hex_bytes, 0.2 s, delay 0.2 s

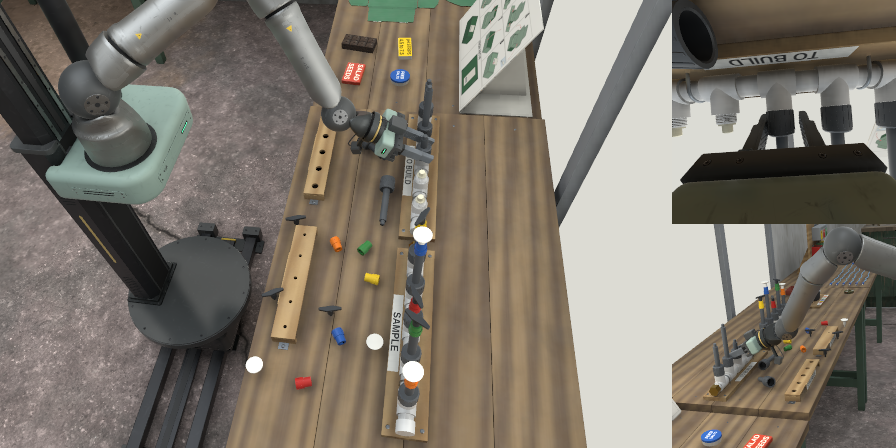R 165 876 827, 90 42 -13, 14 0 99, 42. Camera 959, -4 81 58, 100 5 0

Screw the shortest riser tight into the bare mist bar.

7F97D081070A7FE78AA01
